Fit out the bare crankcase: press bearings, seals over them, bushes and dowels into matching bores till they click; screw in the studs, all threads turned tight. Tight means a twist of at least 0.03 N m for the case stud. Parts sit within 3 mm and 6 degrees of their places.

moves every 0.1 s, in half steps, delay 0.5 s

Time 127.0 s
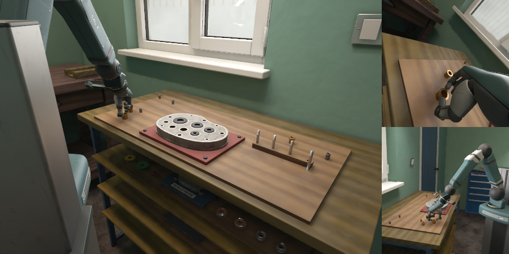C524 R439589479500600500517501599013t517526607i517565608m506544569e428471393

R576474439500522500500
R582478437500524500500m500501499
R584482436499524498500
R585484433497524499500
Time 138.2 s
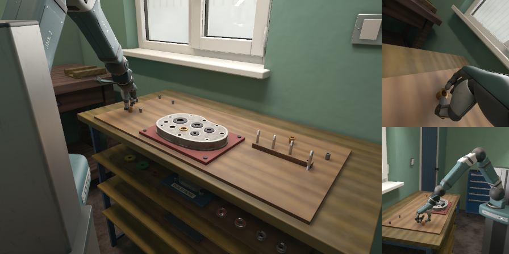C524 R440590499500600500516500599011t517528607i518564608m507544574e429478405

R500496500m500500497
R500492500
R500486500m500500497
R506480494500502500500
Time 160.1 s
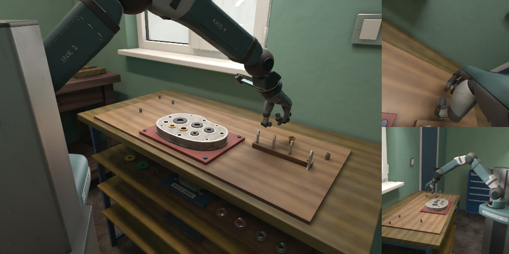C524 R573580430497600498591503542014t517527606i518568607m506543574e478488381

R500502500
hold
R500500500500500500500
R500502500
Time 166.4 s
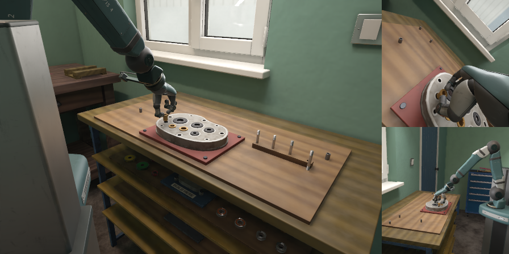C524 R483578447500600500558500581007t518531607i518562608m506544563e432464371

R500510500
R500512500
R500514500
R500512500
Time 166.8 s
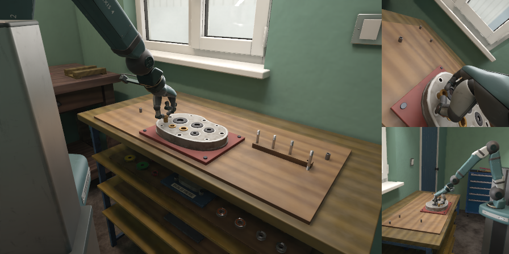C524 R483579447500600500559500581008t517531607i518562608m506545563e433464372

R500508500
hold
hold
hold
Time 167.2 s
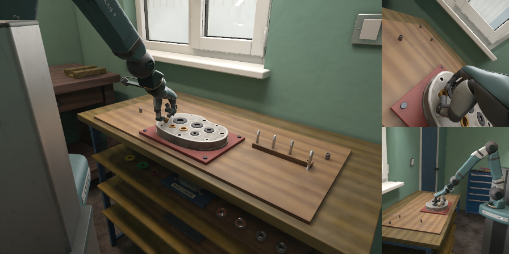C524 R483581448500600500559500581008t517531607i518562608m506545563e434465373

Rt500503499i500497499
Rt500500499i500499500
Rt500498500i500502500
Rt500496501i500504500
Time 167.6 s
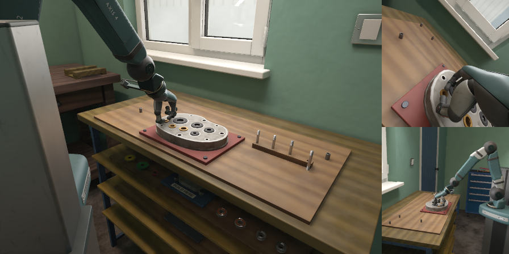C524 R483583448500600500559500581008t517531607i518562608m506545563e435465374

Rt500497500
Rm500499504
Rm500498507
R500496500m500498508
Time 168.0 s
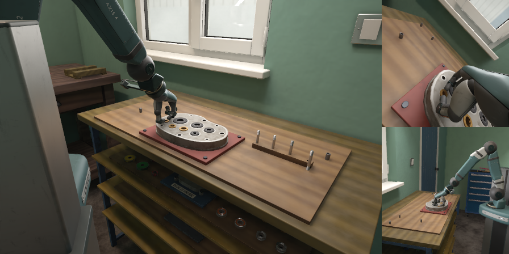C524 R483583448500600500559500581008t517531607i518562608m506545563e435465374

R499490496497500503500m500499507
R493480492491500505500m500500505
R489482487488500508500
R489492485487500511500
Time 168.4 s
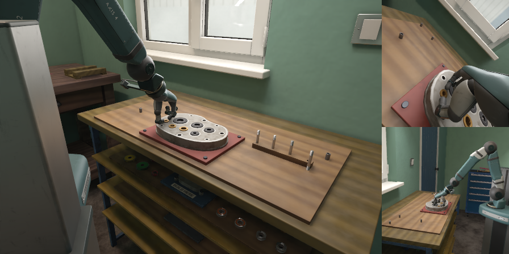C524 R483583448500600500559500581013t517527607i518566608m506545563e435465374

R490500489488500508500
R493502492492500507500m500500501
R496506495495500504500
R499510498
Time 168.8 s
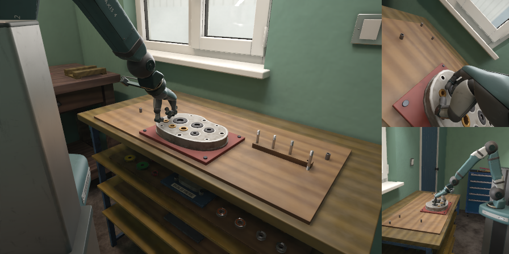C524 R483581447498600497558504581012t517527606i518566608m506543572e434465372

R499514498
R497518497
R497520497
R496526495i499501501
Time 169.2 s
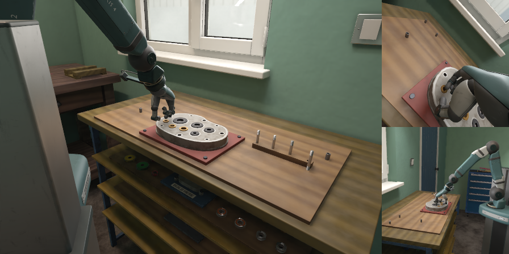C524 R480580444492599489558514580012t517527606i518566608m506543574e433464372

R494530494
R492534490i499502504
R492536490i499503505
Ri498503507
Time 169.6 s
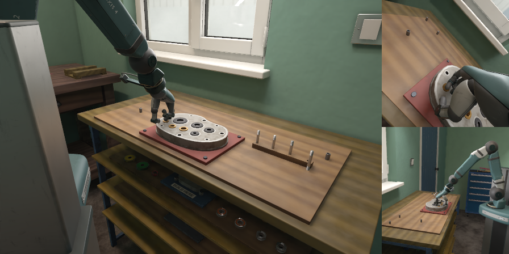C524 R480583443492599488558514580012t517527606i518565607m506543574e434465373

hold
Ri498504508
R492534488i498505509
R492528490t501501500i499504505
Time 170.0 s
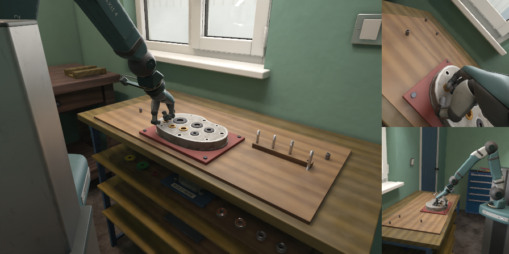C524 R480584444493599491558511580011t517527606i518564603m506543574e435465374

R496516493t500504499i499501503m500500498
R496506495t501506498i500499501m500500497
R499494498t500506498i500497501m500500497
R500486500m500500497
R500478500t500503499i500497500m500500497
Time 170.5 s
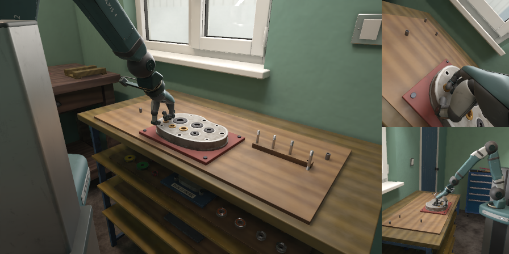C524 R481584444494599492559510580011t517527606i518564604m506543574e434465374

R495480510500496500500t500502500i500497500m500500497
R485488530502492499500t500496502i500502502m500499503
R472496556504486499500t500495502
R460500581505480496500
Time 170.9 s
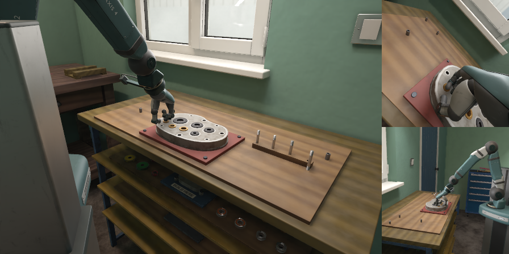C524 R480583443492599489558514580006t518532605i518564606m506543572e434465373

R451502592505478496500m500501503
R446504598508478497500
R444508599508480497500
R444510599509480497500
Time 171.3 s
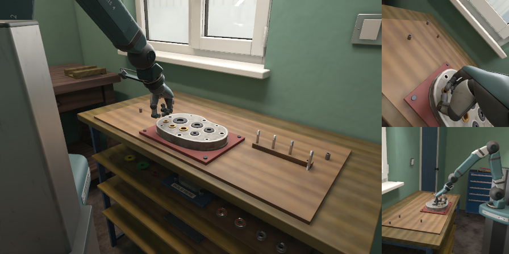C524 R479579446492599488556514582002t518535605i518561606m507543569e433464372

R446510598509482497500
R448512596508484499500
R453516585508486499500
R460518570508490499500
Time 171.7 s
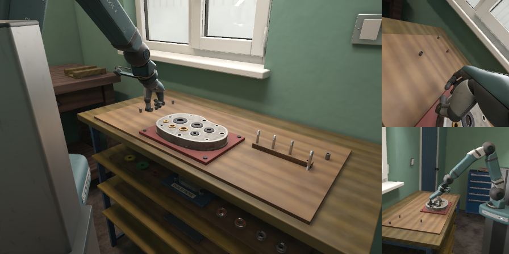C524 R470579465496600491542510590008t518530606i518564608m506543574e434467381

R470516550506492500500
R482516529
R490512514502498499500
hold
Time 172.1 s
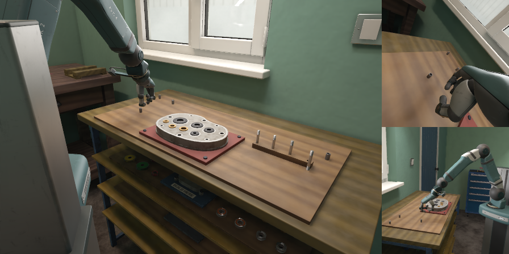C524 R459582486499600496530504595008t518530606i518564608m506543575e434472394

hold
hold
R496508501
R492516503500498500500
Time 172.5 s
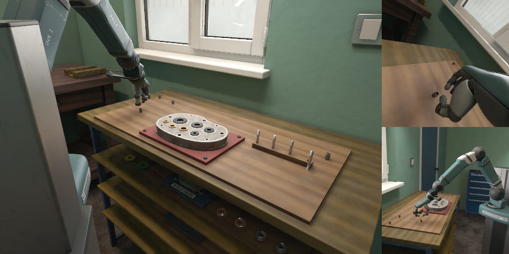C524 R453585497500600499524501597008t518530606i518564608m506543575e433477402

R494520502
R498516501
R499512498
R499508498
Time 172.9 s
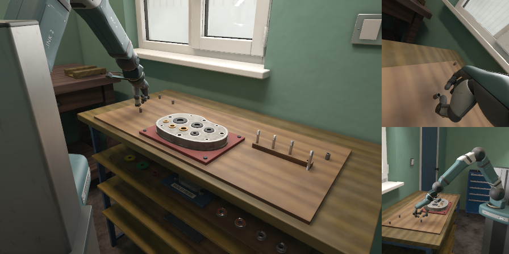C524 R452586498500600500524500597008t518530606i518564608m506543575e433477403

R500504500
hold
hold
R500500500t500505500i500495500
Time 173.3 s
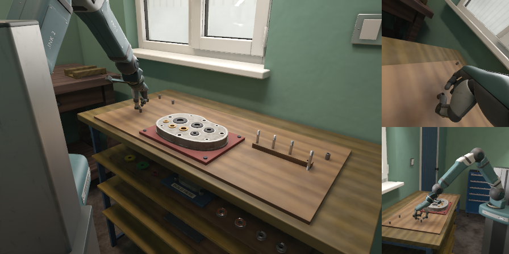C524 R451589498500600500523500597008t518530606i518564608m506543575e433478405

hold
Ri500495500
Ri500495500
Ri501495500
Ri500497500
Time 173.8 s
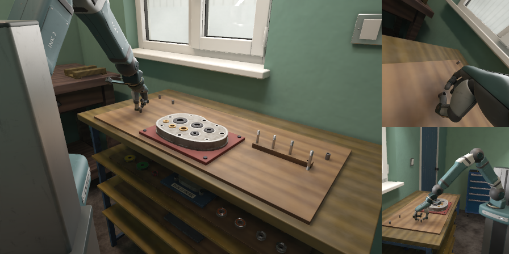C524 R451591498500600500523500597008t518530606i518564608m506543575e433479405

Rt500499499i500499499m500500499
Rt500501498i500498498m500500497
hold
Rt501504499i501497499m500500497
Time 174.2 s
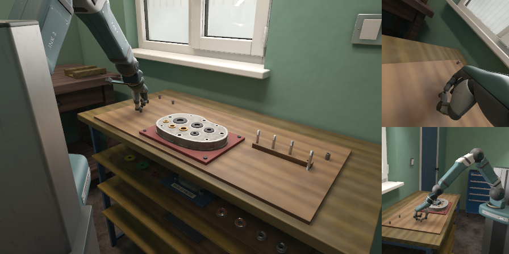C524 R451591498500600500523500597001t518535606i518559608m507543575e433479405

Rm500500497
Rt500502499m500500497
Rt500502499i500498499m500500497
R500498500
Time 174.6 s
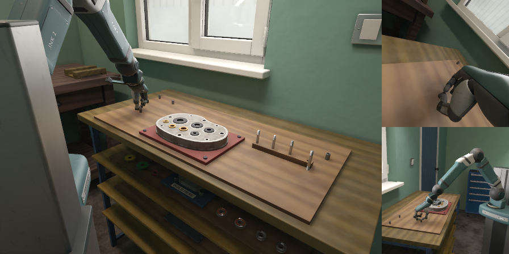C524 R451591498500600500523500597001t517534606i518557608m507543574e433479405

R500494500
R500490500
R501484497
R508476487500502500500
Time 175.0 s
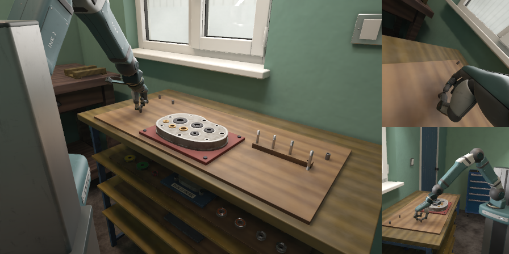C524 R451590498500600500523500597001t518534606i519557608m507543570e433479405

R516470473500506500500
R532466449500510500500
R544468428500512500500
R550474416500514500500
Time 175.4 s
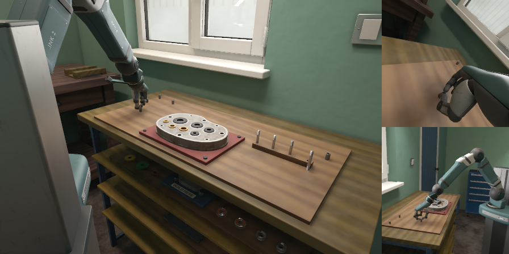C524 R451589498500600500523500597001t518534606i519557608m507543568e433478405

R552480411500516500500
R554482410498518501500
R556484409498520501500t500503499i500497499
R558488409498520501500m500501499
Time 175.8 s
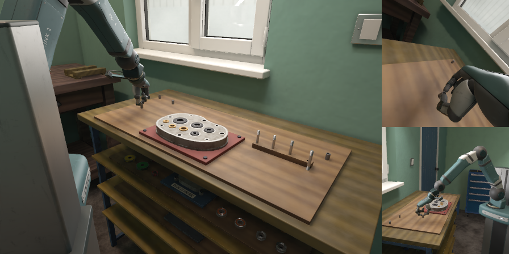C524 R455583492500600500527500596001t518534606i519557608m507543568e433474398

R558490409498522501500i501496498m500501498
R560492408500522500500t501504499
R559492406499524498500m500500498
R559494406497524499500t501504498
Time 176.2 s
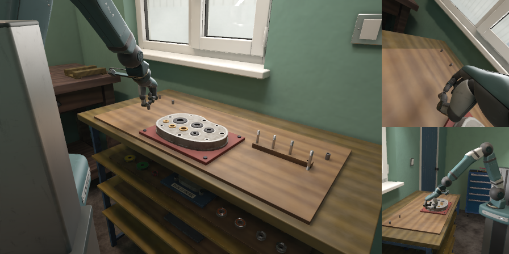C524 R466578473500600501538500592001t518534606i519557608m507543568e433468384

R559496406498526501500
R558498409498526501500
R556500414499526498500
R547504425499522498500
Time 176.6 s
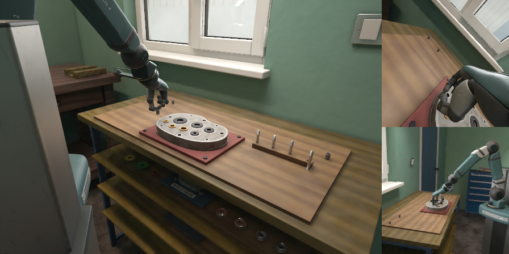C524 R477576454500600501553500585001t518534606i519556608m507544566e431464372

R537506441497518499500
R527508459498512501500
R517510475
R508506487499502498500t500503499i500497499
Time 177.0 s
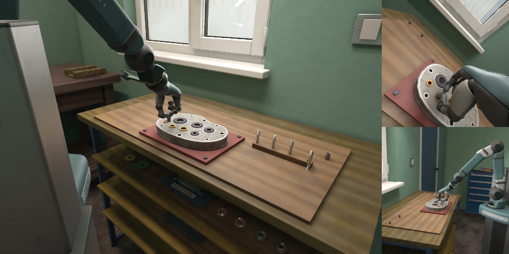C524 R489575435499600500568500573001t518534606i519556608m507544565e428463363

Rm500500501
Rm500500502
R502500499
Rm500500502
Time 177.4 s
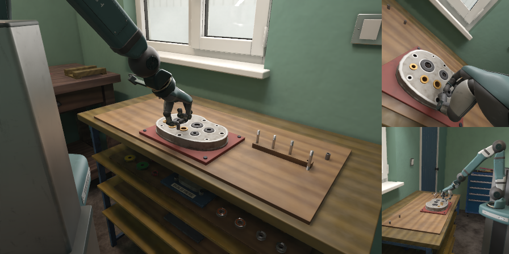C524 R496576423500600500577500564001t518534606i519556608m507544565e428462361

hold
R499502503
R496508506
R493512504500498500500
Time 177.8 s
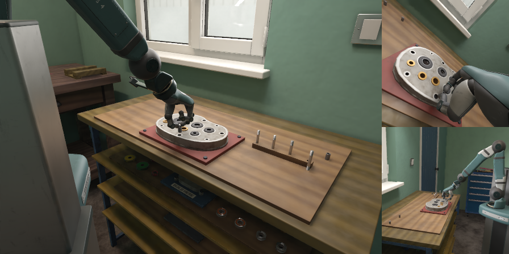C524 R497577421500600500578500563001t518534607i518556608m507544566e428462361

R494510502
R498508501
R503506501
R503504501
R502504499
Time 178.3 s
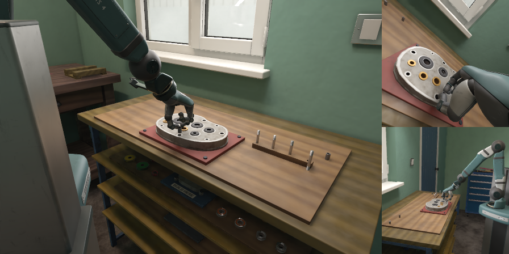C524 R497578422500600500577500563001t518534607i518556608m507544568e429462361

R502504499
R500504500
R500504500
hold
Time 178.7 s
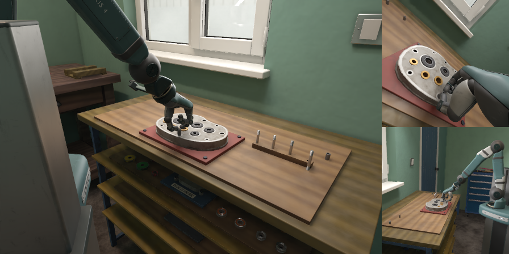C524 R496580422500600500577500564001t518534607i518556608m507544568e430463363

hold
hold
Rt501509496i502492495
Rt501516491i503485490
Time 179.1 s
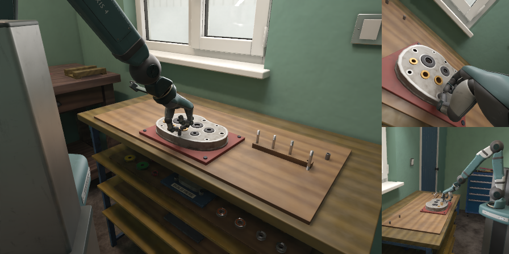C524 R497580422500600500577500564001t518534607i518556608m507544568e431463363

R500504500t503523485i505479484m500500498
R498508501m500500497
R497512499
R497516499m500500497
R497520499m500501498
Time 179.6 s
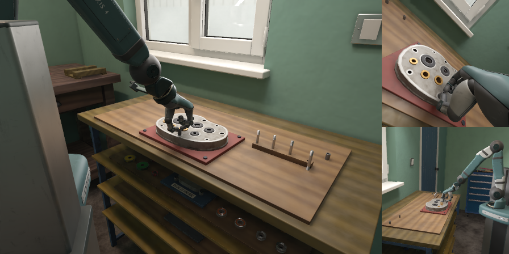C524 R497580422500600500577500564001t518534606i519556608m507544568e431463363

R497524499
R497526497
R497528497
hold
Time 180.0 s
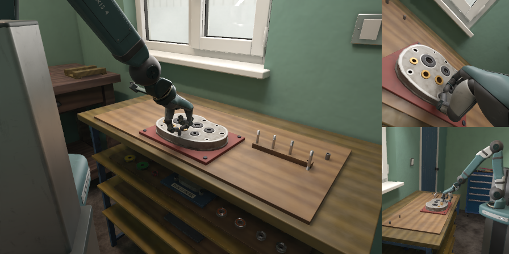C524 R497581422501600500577499564000t519535606i518557608m507544565e431463363

hold
R497512499497500503500t502518491i504483490
R499502498t500506497i501493497
R500500500t500499500i500501500
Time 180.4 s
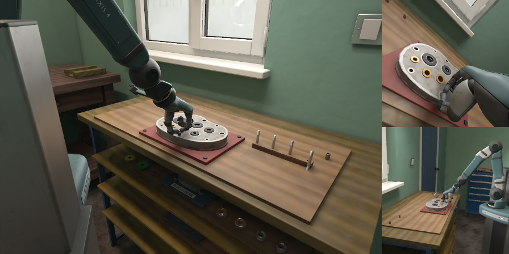C524 R497582422501600501577499564001t519535606i518557608m507545563e432463364

R500498500t500496500i500503500
R500492500t500494500i499506500
R500484500t500495501i499507500m500499505
R502480499t499498500m500498507
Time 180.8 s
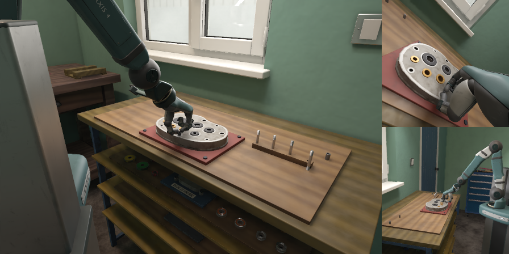C524 R496582422500600501577499563001t519535606i518557608m507545563e432463364

R501478504t499500500m500498508
R499482522500496500500m499500506
R496486544500490500500m499501504
R492490570500484500500
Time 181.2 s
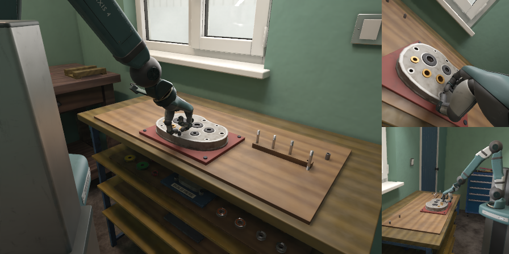C524 R496582422500600500577500564005t519532606i518559608m507545563e431463364

R489492592500480500500m500500502
R487496606500480500500
R486500608502480499500
R486500608502482499500
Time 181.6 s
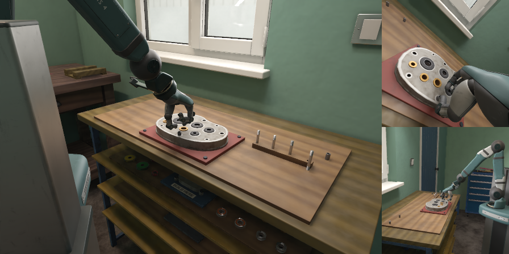C524 R496577424500600500576500565009t518530606i518564608m507543571e429463362

R486502610502482499500
R484504611500484500500
R484504611502486499500
R484506609502486499500
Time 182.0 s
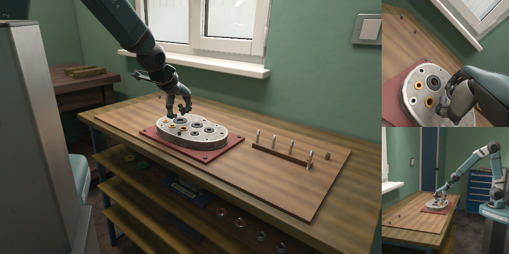C524 R495575442500600499567501574009t518530606i518565608m506543574e434464370

R484506609502486499500
R486508608502488499500
R486510608502490499500
R486512608502490499500
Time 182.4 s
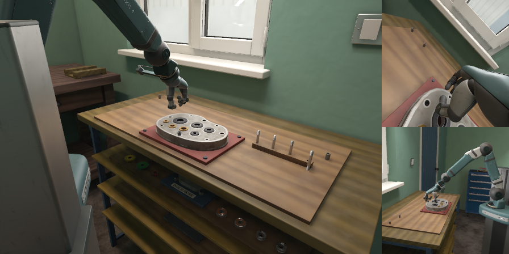C524 R492576465500600499556501583009t518530606i518565608m506543574e440468382

R487514606502490499500
R488516603502492499500
R488518597502492499500
R489522580502494499500
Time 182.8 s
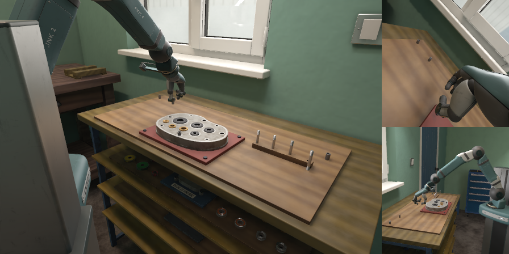C524 R489577488500600499547501588009t518530606i518565608m506543574e444476397

R492524559502496499500
R496520537
R497516518502498499500
R498508507
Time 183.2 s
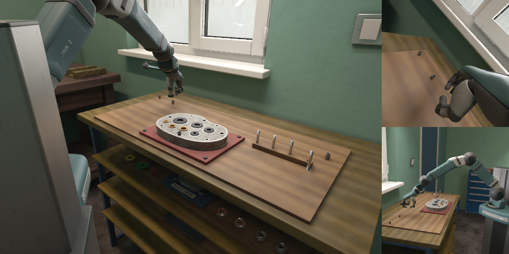C524 R487580511500600499541501591009t518530606i518565608m506543574e446488411

hold
hold
hold
R496508499
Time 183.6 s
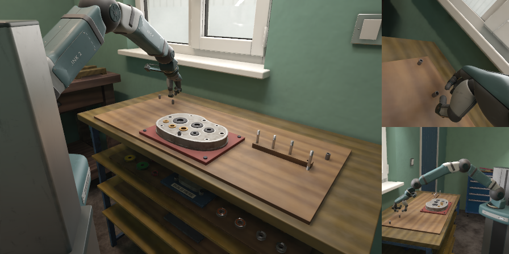C524 R485585525500600500537500593009t518530606i518565608m506543574e448499421

R494518502
R494520502
R498516501
R500510500
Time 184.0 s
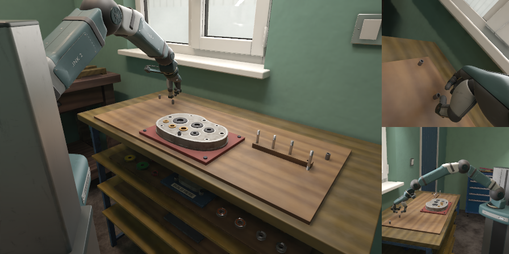C524 R485586526500600500537500593009t518530606i518565608m506543574e448500421

R500508500
hold
hold
hold
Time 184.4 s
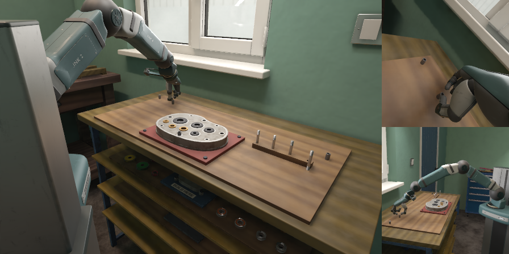C524 R484589526500600500537500593009t518530606i518565608m506543574e448501422

Rt500505500i501495500
hold
Ri501495500
Ri500495500
Ri500495500
Rt500497500i500495500
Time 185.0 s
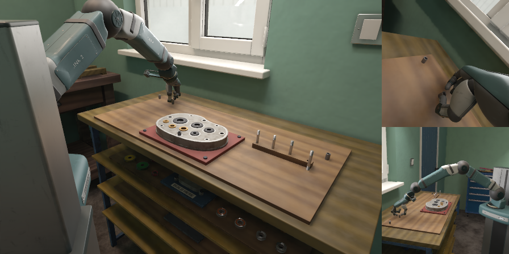C524 R484591526500600500537500593009t518530606i518565608m506543574e448501423

Rt500498500i500499499
Rt501502499i501498498m500500498
Rm500500497
Rt500504499i500497499
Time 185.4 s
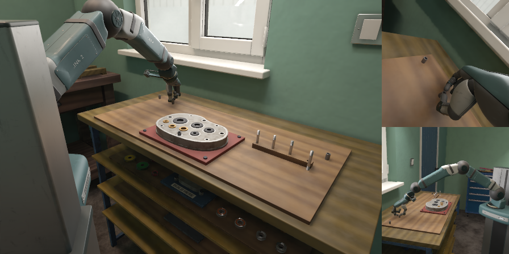C524 R484591526500600500537500593001t518535606i519559608m506543574e448501423

Rm500500497
Ri500496499m500500497
R500500500m500500497
R500496500m500500497
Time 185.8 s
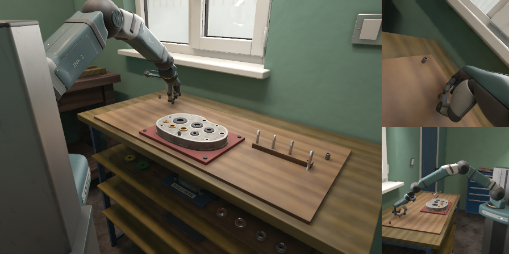C524 R484591526500600500537500593002t518533606i519556608m506543574e448501423

R500492500m500500497
R500486500
R503480491m500501498
R511474475500502500500
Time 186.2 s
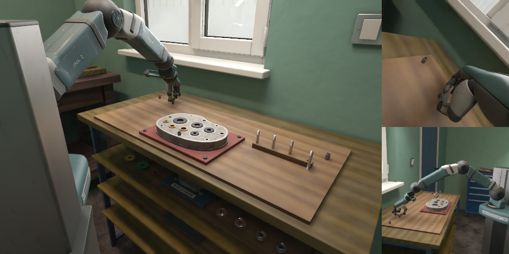C524 R484590526500600500537500593001t517534606i519556608m506543570e448501423

R522472453500506500500
R533472428500510500500
R538474411498512501500
R542478406498514501500
